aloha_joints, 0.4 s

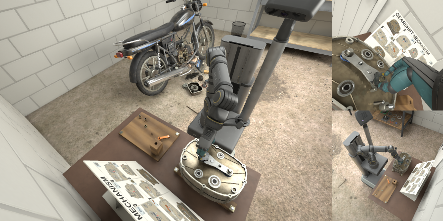R joints -48 -23 -19 117 -34 55 45, 400 104 138, 4 0 -100, 100 -6 4, 14, tips 13 21 104, 13 58 105, 5 37 62. Torso joints 351. Base. Camera 700 189 695, -52 -44 -73, -60 79 -6
[-0.838, -0.410, -0.323, 2.037, -0.587, 0.958, 0.778, 0.17, 0.013, 0.021, 0.104, 0.013, 0.058, 0.105, 0.005, 0.037, 0.062, 0.351, 0.000, 0.000, 0.000]

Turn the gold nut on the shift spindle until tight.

[-1.448, -0.661, -0.971, 1.929, -0.268, 0.962, -0.405, 0.16, 0.013, 0.020, 0.105, 0.013, 0.059, 0.105, 0.006, 0.036, 0.062, 0.351, 0.000, 0.000, 0.000]
